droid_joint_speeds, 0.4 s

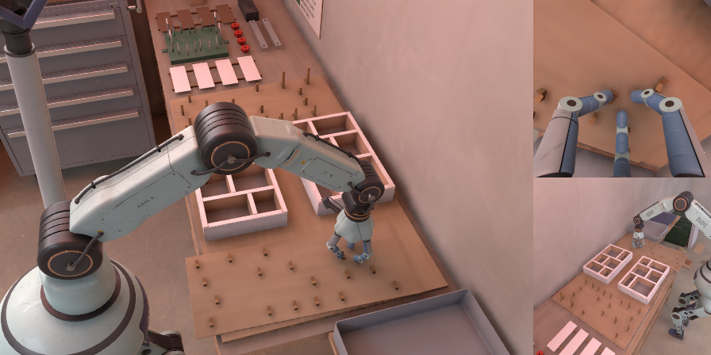R joints 1 45 77 0 51 0, 584 -8 33, -1 0 -100, 100 0 -1, 30, tips 0 -24 147, 20 11 147, -20 11 146. Torso joints 274. Base. Camera 197 -683 1079, 17 67 -72, 97 -25 0

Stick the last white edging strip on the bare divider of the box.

[0.00, 0.15, -0.31, 0.00, 0.16, 0.00, 0.79, 0.000, 0.000, 0.000, 0.000, 0.000, 0.000, 0.000, 0.000, 0.000, 0.000, 0.000, 0.000, 0.000]
